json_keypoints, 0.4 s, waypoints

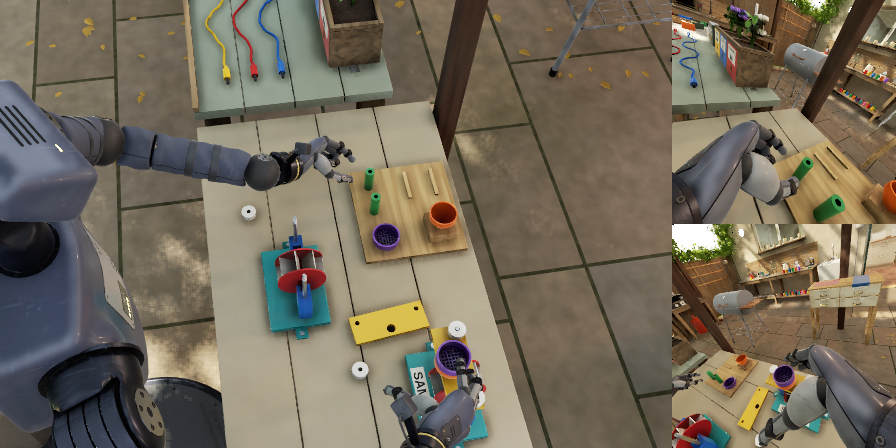R 500 -262 303, 7 76 -64, 100 -9 0, 96, tips 15 -12 123, 21 106 124, 4 106 125, -13 107 122, -28 104 102. L 631 283 76, 70 -41 -59, -50 -86 0, 22, tips 15 -21 124, 15 -73 125, 6 -44 74, -10 -40 66, -21 -39 60. Base. Camera 189 -553 1403, 23 46 -86, 91 -41 2
{"right": {"points": [491.6, -353.9, 380.0, 442.2, -257.3, 302.7, 557.7, -267.6, 302.9], "thumb": [15.0, -12.1, 123.1], "index": [21.1, 105.7, 124.2], "middle": [4.0, 106.3, 125.3], "ring": [-12.5, 106.7, 121.6], "little": [-28.1, 104.4, 102.2]}, "left": {"points": [547.4, 331.7, 146.7, 620.5, 264.5, 76.1, 641.7, 301.1, 76.0], "thumb": [14.9, -20.8, 124.1], "index": [15.4, -72.6, 124.9], "middle": [6.1, -43.5, 73.9], "ring": [-9.8, -40.4, 66.0], "little": [-20.9, -38.8, 59.5]}, "base": [0.0, 0.0, 0.000]}

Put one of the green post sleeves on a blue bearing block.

{"right": {"points": [491.5, -353.8, 380.2, 442.1, -257.1, 302.9, 557.6, -267.5, 303.1]}, "left": {"points": [578.6, 313.5, 121.0, 653.1, 248.8, 50.4, 671.5, 280.5, 50.3], "thumb": [14.9, -24.8, 124.1], "index": [15.4, -69.6, 124.9], "middle": [6.0, -43.6, 73.9], "ring": [-9.9, -40.4, 66.7], "little": [-20.7, -38.8, 59.5]}, "base": [0.2, 0.0, 0.000]}
